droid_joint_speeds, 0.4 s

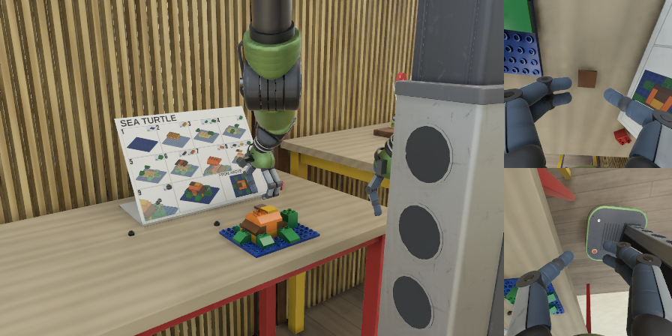R joints -27 -41 118 -17 -39 -154, 242 -162 77, -1 0 -100, -98 -18 1, 42, tips 0 -30 145, 12 30 147, -12 29 146. L joints -28 20 55 -35 -49 -121, 576 7 38, 0 0 -100, 97 23 0, 42, tips 0 30 129, 12 -29 131, -12 -29 131. Torso joints 743. Base. Camera -451 475 438, 88 -38 -27, -40 -92 -1

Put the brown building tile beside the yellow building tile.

[0.00, 0.00, 0.00, 0.00, 0.00, 0.00, 0.66, 0.000, 0.000, 0.000, 0.000, 0.000, 0.000, 0.000, 0.000, 0.000, 0.01, 0.12, -0.40, -0.14, 0.24, 0.22, 0.67, 0.000, 0.000, 0.000, 0.000, 0.000, 0.000, 0.000, 0.000, 0.000, 0.000, 0.000, 0.000, 0.000]
